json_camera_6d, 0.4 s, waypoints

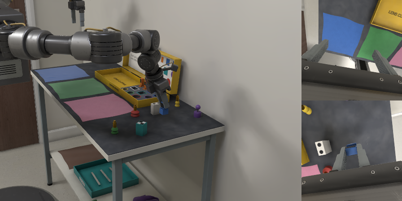R 54 12 1486, 28 82 50, 49 33 -81, 25. L -401 -429 2021, -2 93 36, 53 32 -78, 110. Base. Camera 1436, 2 -93 -36
{"right": {"position": [0.054, 0.012, 1.486], "rotation": [0.823, -0.477, 0.310, 0.493, 0.327, -0.806], "gripper": 0.025}, "left": {"position": [-0.401, -0.429, 2.021], "rotation": [0.845, -0.179, 0.503, 0.534, 0.317, -0.784], "gripper": 0.110}, "base": [0.000, 0.000, 0.000]}

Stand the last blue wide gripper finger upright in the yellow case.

{"right": {"position": [0.050, -0.032, 1.528], "rotation": [0.822, -0.477, 0.311, 0.494, 0.326, -0.806], "gripper": 0.021}, "left": {"position": [-0.401, -0.429, 2.021], "rotation": [0.845, -0.179, 0.503, 0.534, 0.317, -0.784], "gripper": 0.110}, "base": [0.000, 0.000, 0.000]}
